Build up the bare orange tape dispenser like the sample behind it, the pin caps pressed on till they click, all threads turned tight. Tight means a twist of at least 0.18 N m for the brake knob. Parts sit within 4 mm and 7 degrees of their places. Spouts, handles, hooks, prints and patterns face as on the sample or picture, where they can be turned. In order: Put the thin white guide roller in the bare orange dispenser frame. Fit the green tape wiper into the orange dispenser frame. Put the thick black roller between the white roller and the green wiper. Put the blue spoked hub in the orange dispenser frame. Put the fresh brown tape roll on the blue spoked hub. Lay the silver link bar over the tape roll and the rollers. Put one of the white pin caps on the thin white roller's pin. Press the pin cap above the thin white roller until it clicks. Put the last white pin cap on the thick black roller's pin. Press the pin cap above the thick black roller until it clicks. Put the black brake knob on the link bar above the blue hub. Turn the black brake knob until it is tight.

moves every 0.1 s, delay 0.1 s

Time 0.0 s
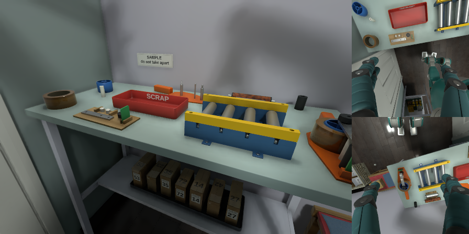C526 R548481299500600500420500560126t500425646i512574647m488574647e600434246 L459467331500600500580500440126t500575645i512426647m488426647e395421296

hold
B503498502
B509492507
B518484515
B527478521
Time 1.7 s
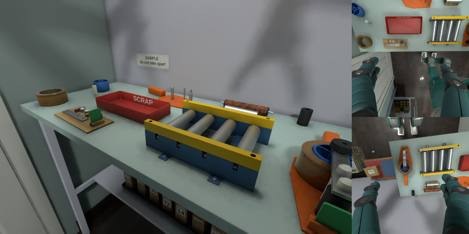C525 R547482299500600500420500560126t500425646i512574647m488574647e600435246 L459469332500600500580500440126t500575645i512426647m488426647e394423297

hold
hold
hold
R503500493 L497504505t500492500i500509500m500509500
R507500485 L495509511t500488500i500512500m500512500
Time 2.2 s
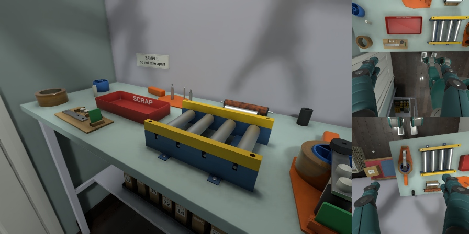C525 R548482297500600501420500560126t500425646i512574647m488574647e600435245 L458470333500600500580500440123t500571646i512431647m488431647e394423297

R510500476 L494512514500499500500t500489500i500511500m500511500
R512500471 L492514517t500491499i500511499m500511499
R511500474499500500500 L490517520500499500500t500493500i500511500m500511500
R508500482 L489519523501499500500t500494500i500511500m500511500
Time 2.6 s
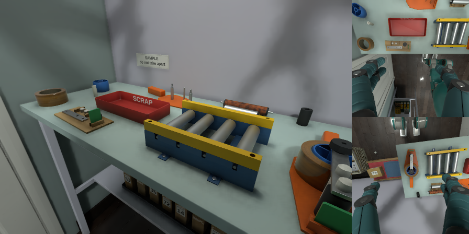C525 R552483286500600501421500561126t500425646i512574647m488574647e606436235 L454476340500600499580500440099t500560646i512444647m488444647e393424298

R504500491 L488521525501499500500t500494500i500512500m500512500
L488521525500499500500t500493500i500512500m500512500
L488521524500498500500t500493500i500512500m500512500
L488521525t500492500i500512500m500512500
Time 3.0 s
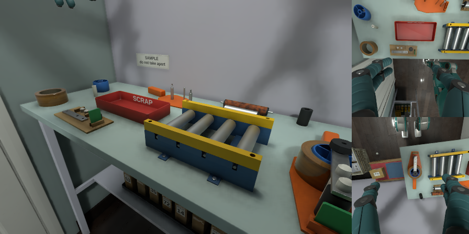C525 R554482285500600500420500560126t500425646i512574647m488574647e609436235 L450485351500600499582500442078t500552646i512457647m488457647e395426300

L488520525501499500500t500491500i500512500m500512500
L488520525501499500500t500491500i500512500m500512500
L488521524t500491500i500512500m500512500
L488521524500499500500t500490500i500512500m500512500
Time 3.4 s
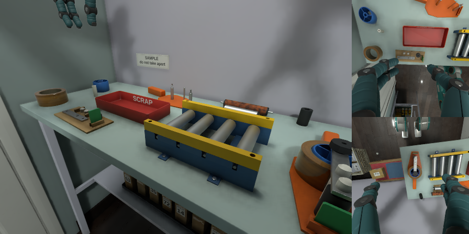C525 R554482285500600500420500560126t500425646i512574647m488574647e609436235 L444496363500600500582499443051t500541646i512473647m488473647e396429305

L488521525500498500500t500488500i500505500m500505500
L488521525t500488500i500505500m500505500
L488520524501499500500t500488500i500504500m500504500
L488521524t500497500i500502500m500502500
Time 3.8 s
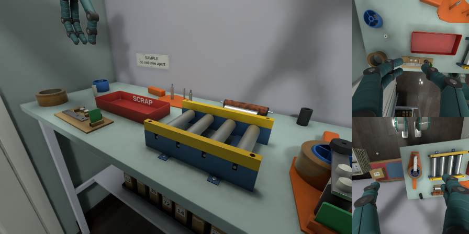C525 R553483284500600500421500561126t500425646i512574647m488574647e607436234 L439504372500600500583499444033t500528646i512478647m488478647e396435312

L488521525501498500500t500491498i500509498m500509498
L488521525t500496500i500501500m500501500
L488520524t500492498i500505499m500505499
L488521524500499500500t500485495i500509497m500509497
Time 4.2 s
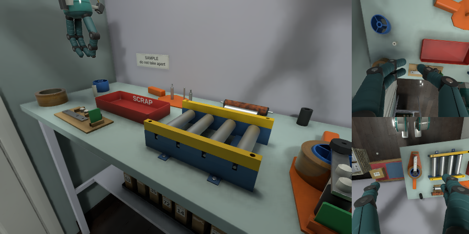C525 R553483284500600500421500561126t500425646i512574647m488574647e607436234 L433515385501600500584500446020t500520645i512483646m488483646e399442318

L489522522500498500500t500499500i500498500m500498500
L490523520t500503502i500495501m500495501
L491523518
L492522515501499500500
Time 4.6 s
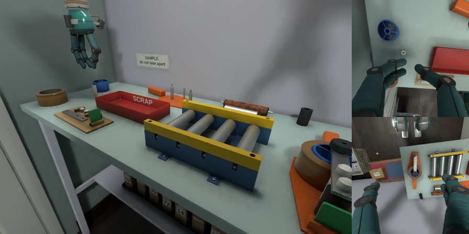C525 R553483284500600500421500561126t500425646i512574647m488574647e607436234 L429524393501600499585499447021t500520645i512482646m488482646e402452324

L495519510
L498516506
L499512503
L500509501
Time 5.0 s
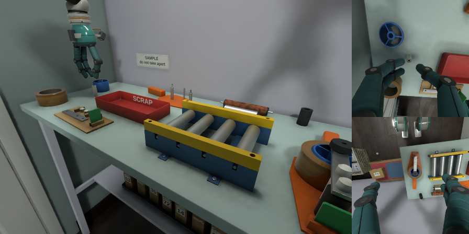C525 R553483284500600500421500561126t500425646i512574647m488574647e607436234 L428531396501600500585499448023t500520646i512481646m488481646e403456326

L500506500
L500504500
hold
hold
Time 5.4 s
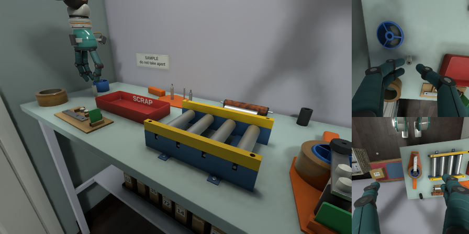C525 R554482285500600500420500560126t500425646i512574647m488574647e609436235 L428532396501600500586500448023t500520646i512481646m488481646e404456326

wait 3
L500506500
L500512500499500501500t500495500i500504500m500504500
L500516500
L501517500t500498500i500502500m500502500
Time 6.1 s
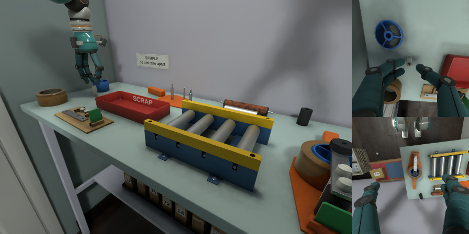C525 R554482285500600500420500560126t500425646i512574647m488574647e609436235 L428537396500600499586500448017t500517646i512483646m488483646e405459327

L500513500t500496498i500503499m500503499
L500508500t500499500i500502500m500502500
Lt500497499
L500501500t500496499i500502499m500502499
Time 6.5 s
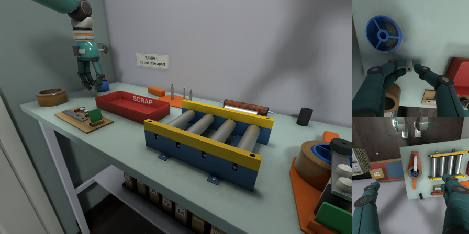C525 R553483284500600500421500561126t500425646i512574647m488574647e607436234 L428541396500600499585500448013t500515645i512485646m488485646e405461328

Lt500498500i500502500m500502500
Lt500497501i500504501m500504501
Lt500498501i500503501m500503501
Lt500497500i500504500m500504500
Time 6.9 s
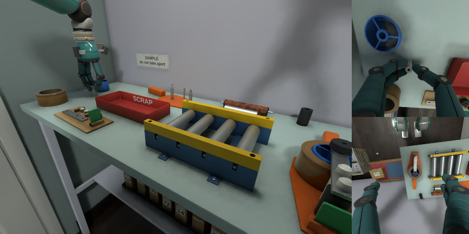C525 R554482285500600500420500560126t500425646i512574647m488574647e609436235 L428541396500600500586500448007t500512645i512488647m488488647e405461328

Lt500495500i500506500m500506500
Lt500501500m500501500
Lt500499499i500501499m500502499
Lt500495498i500502498m500504498
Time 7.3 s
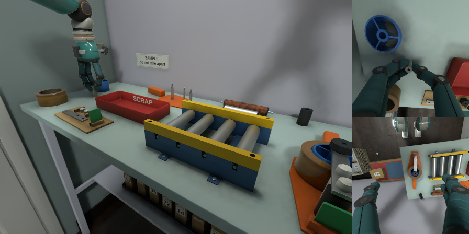C525 R554482285500600500420500560126t500425646i512574647m488574647e609436235 L428540396500600500586500448005t500512646i512491648m488489647e405461328

Li500501498m500503498
Lt500495498m500502499
Lm500503499
Li500503499
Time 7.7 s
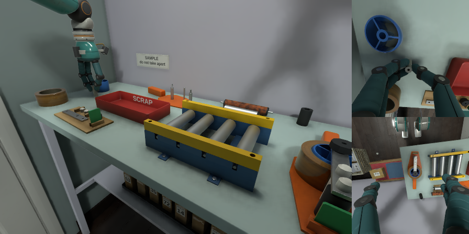C525 R553483284500600500421500561126t500425646i512574647m488574647e607436234 L428541396500600500585500448003t500510645i512490646m488489647e405461328

Lt500497499
L500498500
L500489500
L501477500
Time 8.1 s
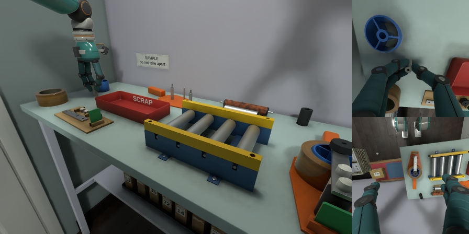C525 R553483284500600500421500561126t500425646i512574647m488574647e607436234 L428540396500600499585500448003t500510645i512490646m488489647e404460328

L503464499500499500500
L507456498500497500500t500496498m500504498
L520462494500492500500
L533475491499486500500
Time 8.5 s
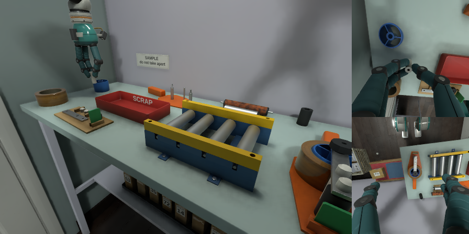C525 R553483284500600500421500561126t500425646i512574647m488574647e607436234 L430524395500600500587500451003t500510645i512490646m488490647e403454326

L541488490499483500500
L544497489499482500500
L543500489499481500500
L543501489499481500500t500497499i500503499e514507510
